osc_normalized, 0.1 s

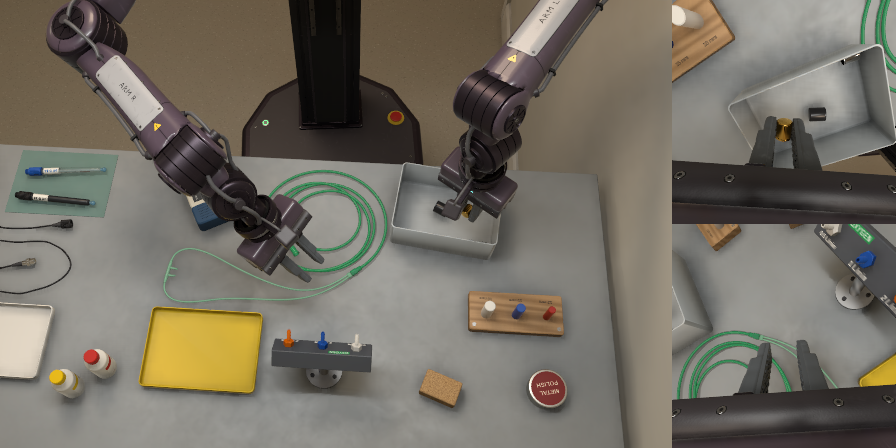R 628 -36 911, 23 50 -84, 79 -59 -14, 26. L 538 227 908, 0 0 -100, -66 -75 0, 15. Camera 1042 14 1950, -42 0 -91, 3 100 -2

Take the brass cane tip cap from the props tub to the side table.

[0.000, 0.000, 0.000, 0.000, 0.000, 0.000, 0.54, 0.030, -0.038, -0.001, 0.001, 0.001, 0.100, 1.00]
